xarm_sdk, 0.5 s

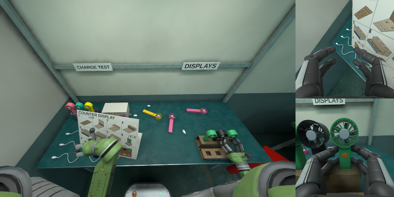R 394 -548 107, 100 -1 6, -1 -100 0, 23, tips 18 -19 146, 18 20 146, -18 20 145, -18 -19 146. L 321 338 211, 28 77 -58, 59 -61 -53, 45, tips 18 30 147, 18 -31 147, -18 -31 147, -18 31 147. Base. Camera 112 -3 772, 71 -1 -70, -2 -100 0
right.set_servo_cartesian([393.7, -547.8, 107.2, 0.6, -86.8, 178.9])
right.set_gripper_position(157)
right.move_thumb(18.1, -19.0, 145.5)
right.move_index(18.4, 20.3, 145.8)
right.move_middle(-18.4, 20.4, 145.5)
right.move_ring(-18.4, -18.9, 145.7)
left.set_servo_cartesian([321.0, 338.3, 210.7, -137.3, -38.5, 14.1])
left.set_gripper_position(302)
left.move_thumb(18.4, 30.2, 146.8)
left.move_index(18.4, -30.6, 146.7)
left.move_middle(-18.4, -31.0, 146.8)
left.move_ring(-18.4, 30.5, 146.5)
base.move(0.0, 0.0, 0.0)

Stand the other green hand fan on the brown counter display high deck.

right.set_servo_cartesian([393.6, -547.7, 107.3, 0.4, -86.8, 179.2])
right.set_gripper_position(233)
right.move_thumb(18.1, -24.7, 145.1)
right.move_index(18.4, 26.0, 145.5)
right.move_middle(-18.4, 26.2, 145.2)
right.move_ring(-18.4, -24.4, 145.2)
left.set_servo_cartesian([320.9, 338.4, 210.7, -137.3, -38.4, 14.1])
left.move_thumb(18.4, 30.3, 146.9)
left.move_index(18.4, -30.4, 147.0)
left.move_middle(-18.4, -31.4, 147.2)
left.move_ring(-18.4, 30.4, 146.6)
base.move(0.1, 0.1, 0.0)
